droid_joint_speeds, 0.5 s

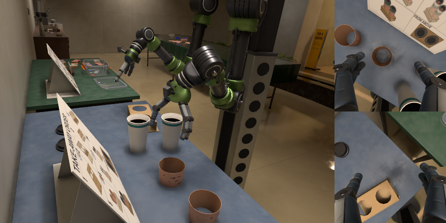R joints -11 1 132 20 -90 124, 512 -134 202, 38 -17 -91, -42 -91 0, 126, tips 0 -72 146, 12 72 146, -12 71 146. L joints 45 -4 135 43 -106 101, 395 431 184, 26 24 -94, 67 -74 0, 110, tips 0 64 146, 12 -63 147, -12 -63 146. Torso joints 615. Base. Camera 556 1060 520, -22 -89 -39, -97 21 6

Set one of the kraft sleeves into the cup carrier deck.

[0.00, 0.00, 0.00, 0.00, 0.00, 0.00, 0.00, 0.000, 0.000, 0.000, 0.000, 0.000, 0.000, 0.000, 0.000, 0.000, 0.11, -0.13, -0.28, -0.03, 0.24, -0.35, 0.13, 0.000, 0.000, 0.000, 0.000, 0.000, 0.000, 0.000, 0.000, 0.000, 0.000, 0.000, 0.000, 0.000]
